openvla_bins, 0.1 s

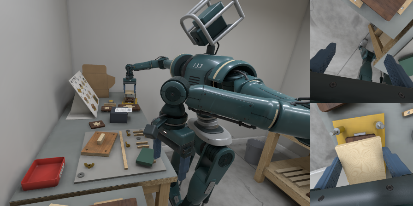R -223 -99 1461, -5 97 25, -99 -1 -16, 75. L 38 168 456, -5 94 32, -60 -29 74, 92. Base. Camera 498, 7 -94 -32

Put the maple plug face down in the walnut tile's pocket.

128 134 131 131 131 130 152 128 128 128 128 128 128 214 128 128 128
